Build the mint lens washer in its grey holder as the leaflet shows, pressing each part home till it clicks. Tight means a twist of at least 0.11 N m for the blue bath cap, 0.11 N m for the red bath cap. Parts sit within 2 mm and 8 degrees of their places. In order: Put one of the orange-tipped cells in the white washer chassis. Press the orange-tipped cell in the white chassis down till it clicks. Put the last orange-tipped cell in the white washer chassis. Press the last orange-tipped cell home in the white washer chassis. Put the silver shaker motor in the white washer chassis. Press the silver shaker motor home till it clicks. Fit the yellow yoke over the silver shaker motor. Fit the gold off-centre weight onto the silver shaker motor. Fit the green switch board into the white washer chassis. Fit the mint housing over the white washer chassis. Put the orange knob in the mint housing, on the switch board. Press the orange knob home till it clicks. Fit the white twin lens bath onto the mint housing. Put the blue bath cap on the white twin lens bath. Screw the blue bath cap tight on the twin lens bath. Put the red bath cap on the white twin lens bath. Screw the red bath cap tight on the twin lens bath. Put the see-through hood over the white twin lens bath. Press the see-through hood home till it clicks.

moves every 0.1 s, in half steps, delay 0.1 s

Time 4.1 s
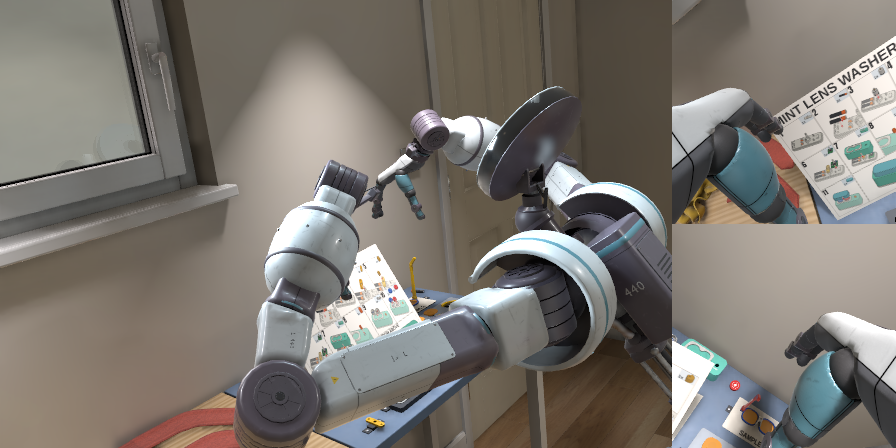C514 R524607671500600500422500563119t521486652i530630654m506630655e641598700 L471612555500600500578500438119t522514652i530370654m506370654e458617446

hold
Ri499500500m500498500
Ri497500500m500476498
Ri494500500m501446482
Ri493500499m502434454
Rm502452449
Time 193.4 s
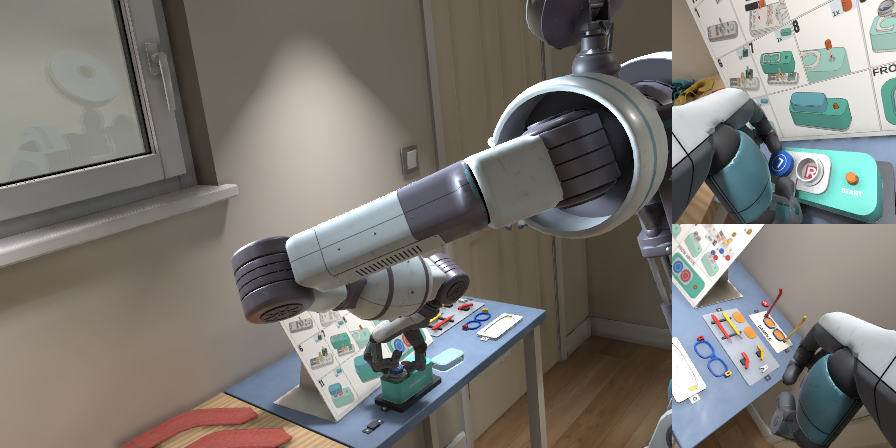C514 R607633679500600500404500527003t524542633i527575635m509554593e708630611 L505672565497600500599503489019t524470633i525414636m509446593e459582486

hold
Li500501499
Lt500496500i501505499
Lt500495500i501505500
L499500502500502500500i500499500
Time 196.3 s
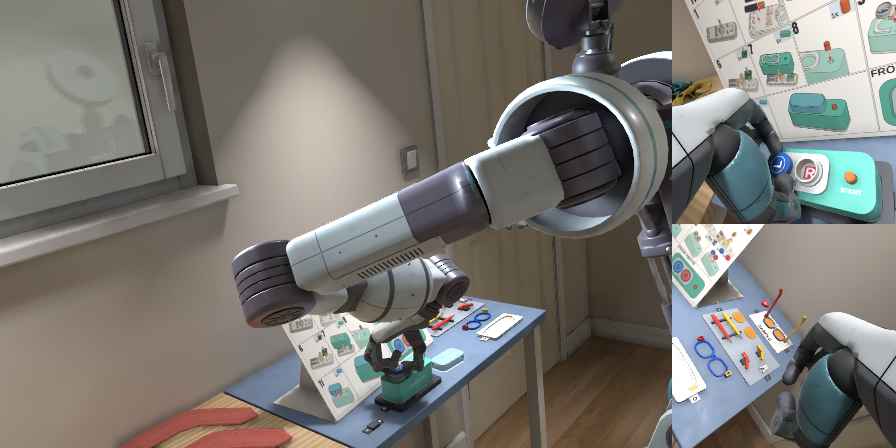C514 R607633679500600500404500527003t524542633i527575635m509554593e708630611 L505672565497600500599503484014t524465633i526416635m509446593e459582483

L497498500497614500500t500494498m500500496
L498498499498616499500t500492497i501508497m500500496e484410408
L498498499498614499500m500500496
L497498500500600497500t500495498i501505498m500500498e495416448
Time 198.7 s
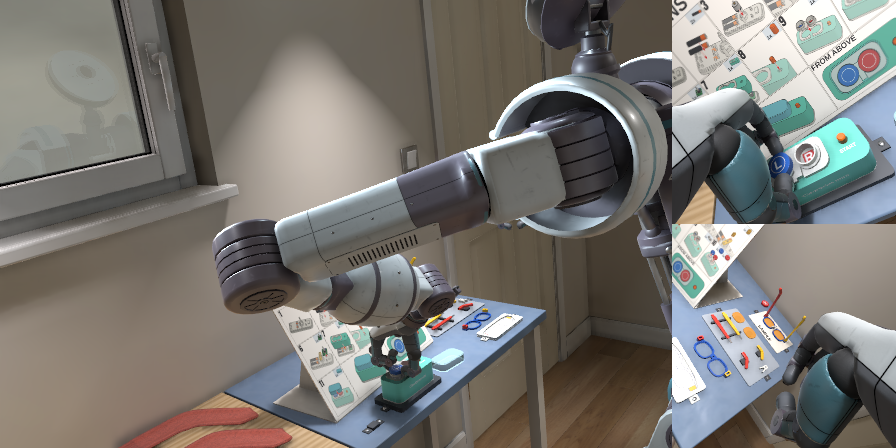C514 R607633679500600500404500527003t524542633i527575635m509554593e708630611 L505672566496600499576503435013t524466632i526419635m509446590e455569469

L499496502500576497500t500498499i501503499m500501500
Lt500501500i501500500m500500503e501482471
Li500499500
L500498500501496498500t500501500e503520482
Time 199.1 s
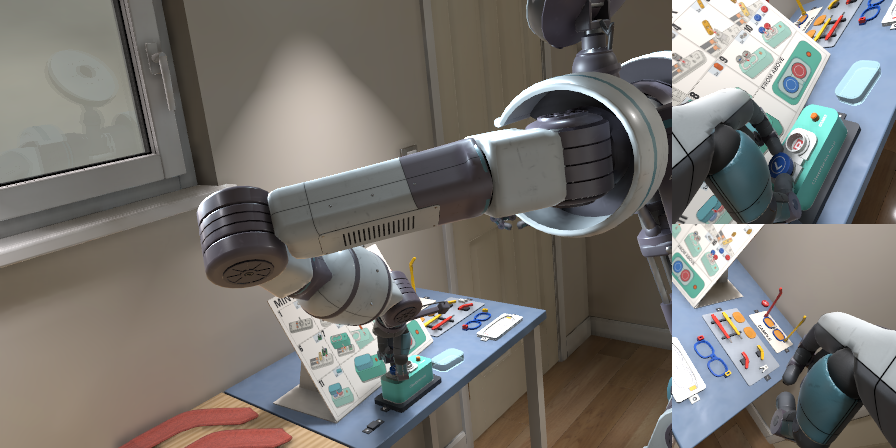C514 R607633679500600500404500527003t524542633i527575635m509554593e708630611 L505672566496600500522500402013t525466633i526418635m509447588e454557461

L500500500501464498500t500502499i500499499e506544492
L501502498503424500500t500503500i500499499e507572517
L503500500504398501500t500502500e509584553
L504502498504390501500t499500500e511588579
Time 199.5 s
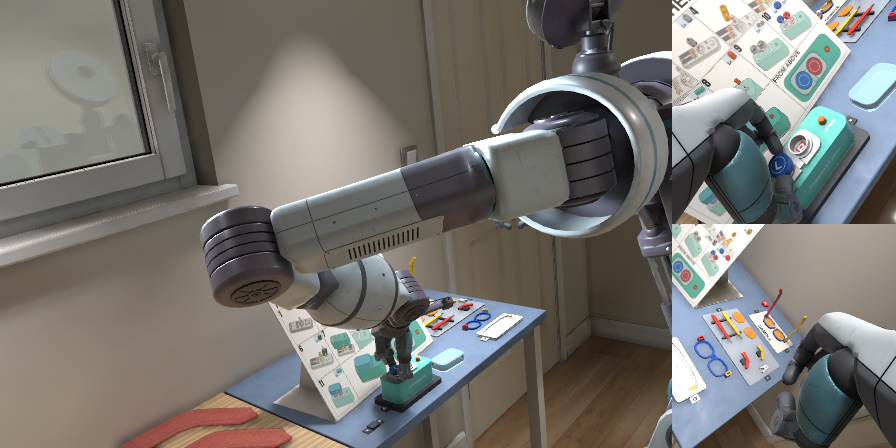C514 R607633679500600500404500527003t524542633i527575635m509554593e708630611 L505672566497600499538500407016t525467632i526417635m509446589e455565460

L503500500503388502500t500499500i500499500
L503500500500388503500e521580605
L503500500500412503500t500497501i500503501m500500504e520556590
L503498502499456504500t500496501i500504501
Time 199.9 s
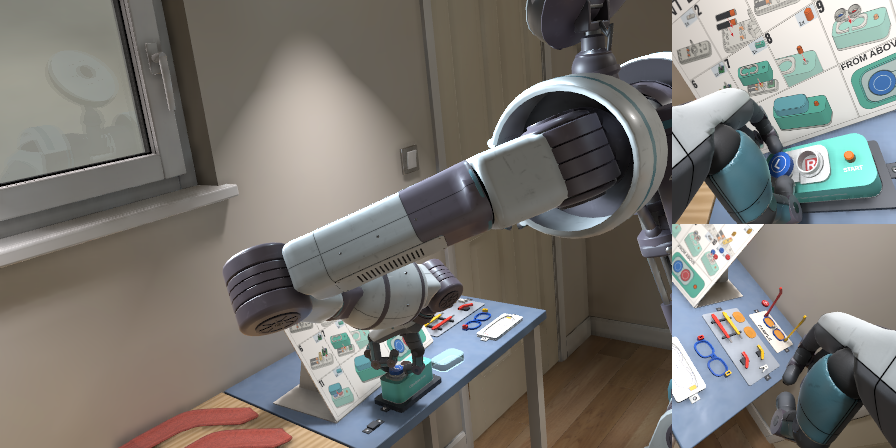C514 R607633679500600500404500527003t524542633i527575635m509554593e708630611 L505672565499600501595502470017t524468633i526415634m509446589e459583476

Lt500496500i500504500
Lt500501500i500501500
L500502500499526502500t500499499i500503499m500500498
L497502500497570500500t501495498i501506498m500501496e481444450
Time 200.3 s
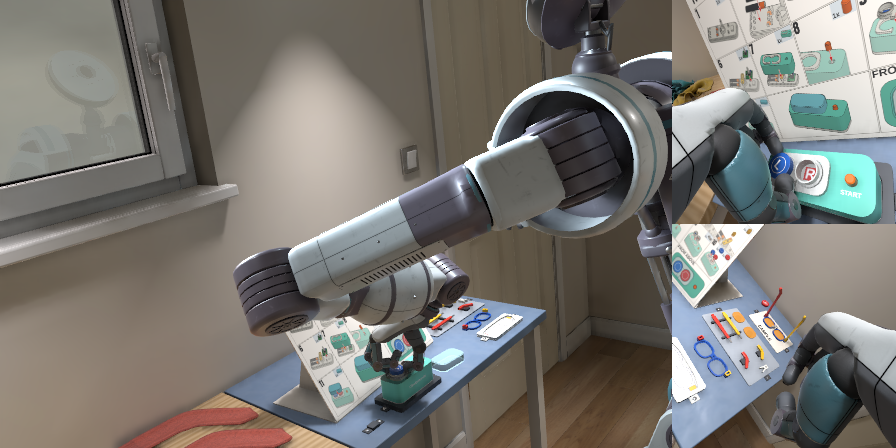C514 R607633679500600500404500527003t524542633i527575635m509554593e708630611 L505671565497600500599503488013t524465634i526417636m509446593e460586482

L497500500497602500500t500493497i501508496e475416421
L497498500498612499500t500494498i501508497m500500496
L500498500498612499500t500492497i501508497m500500496e486412409
L498498499498612499500m500500496
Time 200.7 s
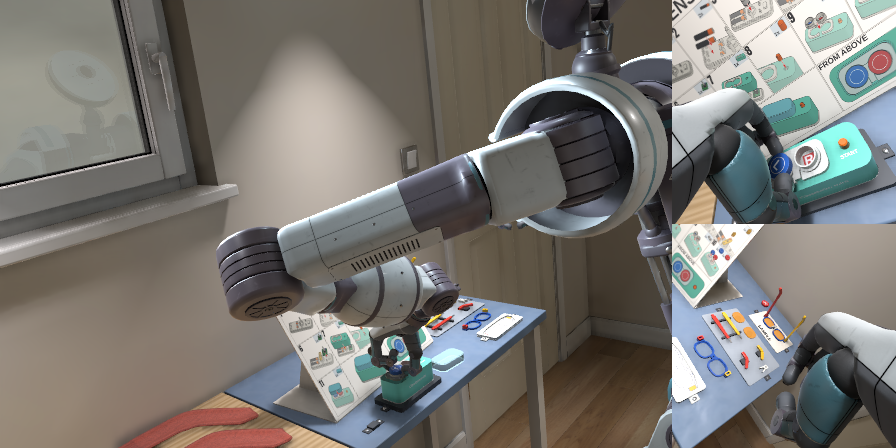C514 R607633679500600500404500527003t524542633i527575635m509554593e708630611 L505672566496600499581503442012t524465633i526419635m509447590e456573470

L497498500500594497500t501496499i501505499m500500499
L499498502501554496500t500499500i500501500m500500502
Lt500501500i500500499m500500503e502490484
Lt500501500i500499500e503510485
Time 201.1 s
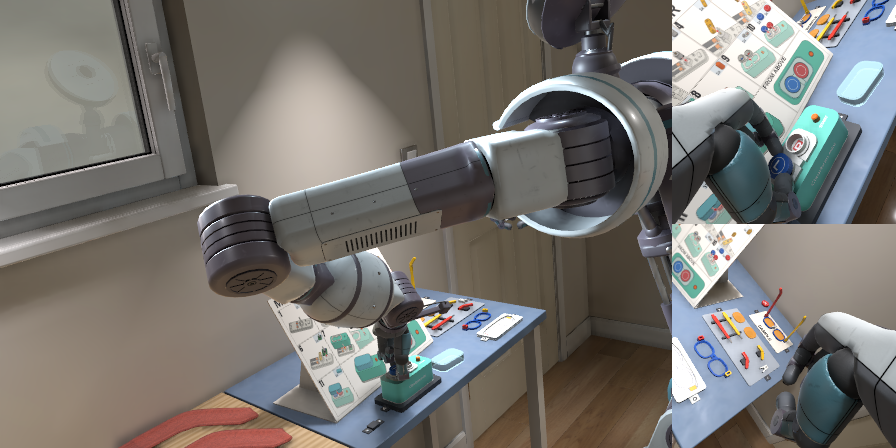C514 R607633679500600500404500527003t524542633i527575635m509554593e708630611 L505672566495600500525501403012t525465633i526419635m509447586e455559459

L500498500501482498500t500501499i500499499
L501500498501442498500t500502500
L501500498503408500500t500503500i500498499e508578537
L502502497503392502500t500502500
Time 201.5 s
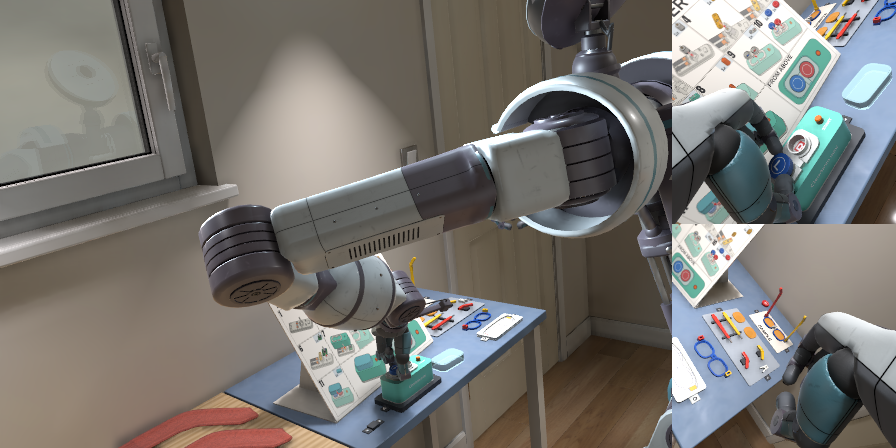C514 R607633679500600500404500527003t524542633i527575635m509554593e708630611 L505671566497600500530501405014t525466633i526417635m509447589e456565458

L503500500503388502500e515588589
L503500500502388501500i500499501m500500501e518576606
L503500500500396503500e521566603
L504500498499434504500m500499503
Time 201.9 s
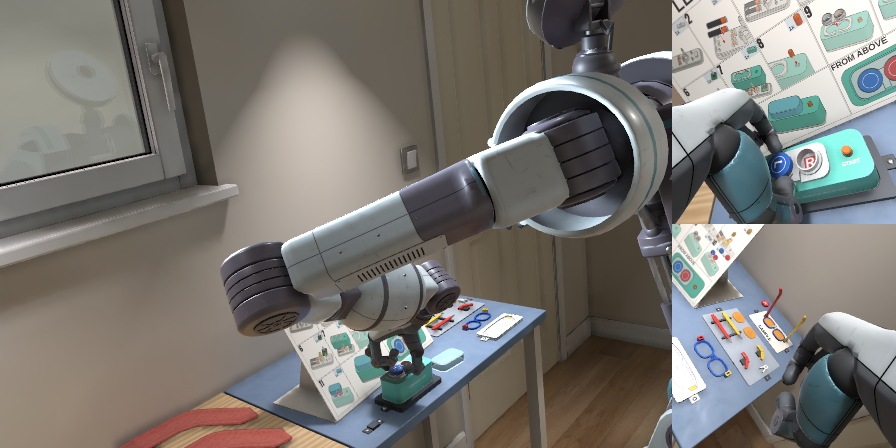C514 R607633679500600500404500527003t524542633i527575635m509554593e708630611 L505672565499600501588502452018t524469632i526415634m509447589e458581473

Lm500499503
L500500500498494503500t500501501
hold
Lm500500501
